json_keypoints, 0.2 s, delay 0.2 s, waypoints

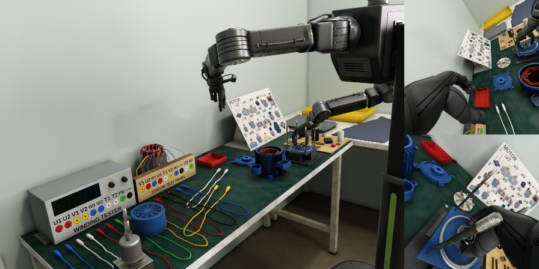R 445 -88 72, 0 0 -100, 99 13 0, 43, tips 13 12 105, 20 66 105, 5 69 106, -8 34 52, -18 33 47. L 510 323 322, -1 0 -100, -75 66 0, 45, tips 13 -11 104, 20 -68 105, 5 -68 105, -8 -34 55, -18 -33 50. Base. Camera -596 1105 627, 82 -50 -29, -54 -84 -8
{"right": {"points": [444.4, -88.3, 192.4, 413.3, -92.4, 72.3, 475.8, -84.5, 72.4], "thumb": [12.5, 12.1, 104.5], "index": [20.0, 66.4, 105.2], "middle": [5.2, 69.1, 105.5], "ring": [-8.0, 33.5, 51.6], "little": [-18.0, 32.7, 46.5]}, "left": {"points": [510.4, 323.1, 441.8, 485.4, 344.5, 321.9, 534.0, 301.8, 321.6], "thumb": [12.7, -10.6, 104.1], "index": [19.8, -67.6, 105.5], "middle": [4.8, -68.4, 105.0], "ring": [-8.4, -33.7, 55.5], "little": [-18.2, -32.9, 50.3]}, "base": [0.0, 0.0, 0.000]}

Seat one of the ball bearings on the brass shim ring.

{"right": {"points": [445.9, -89.2, 209.2, 415.8, -93.2, 89.2, 476.3, -85.5, 89.2], "thumb": [12.6, 13.0, 104.5], "index": [20.0, 66.1, 105.2], "middle": [5.2, 67.0, 105.5], "ring": [-8.0, 33.7, 55.1], "little": [-18.0, 32.7, 49.5]}, "left": {"points": [510.6, 323.3, 442.3, 485.9, 345.1, 322.3, 534.8, 301.2, 322.3], "thumb": [12.7, -10.7, 104.2], "index": [19.6, -67.9, 105.5], "middle": [4.8, -69.0, 105.1], "little": [-18.0, -32.9, 50.4]}, "base": [0.3, -0.2, 0.000]}
